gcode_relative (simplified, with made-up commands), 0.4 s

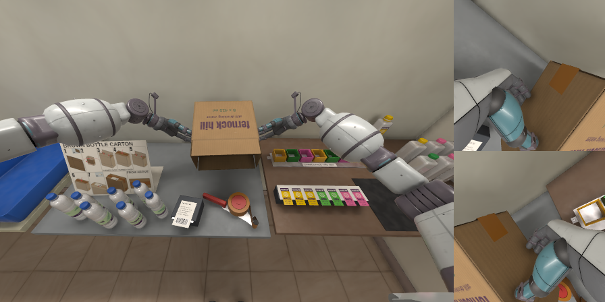R 718 -157 1055, -28 94 -21, 51 -4 -86, 86, tips 21 4 154, 36 109 155, 9 111 155. L 710 172 1056, -25 -95 -21, -48 -7 87, 83, tips 12 -8 152, 31 -112 155, 9 -110 154. Base. Head 0 46. Camera 134 0 1531, 70 0 -72, 0 -100 0

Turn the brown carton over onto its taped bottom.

T1 G91 G1 X-1.5 Y-0.2 Z-3.1 A4.2 B16.1 C-11.4 S72.7
T1 M100 (thumb) -10.0 9.3 0.0
T1 M100 (index) -2.2 -2.2 0.0
T1 M100 (middle) 0.0 -3.9 -1.0
T2 G91 G1 X-13.8 Y-2.8 Z-3.4 A-4.6 B15.9 C16.3 S83.3
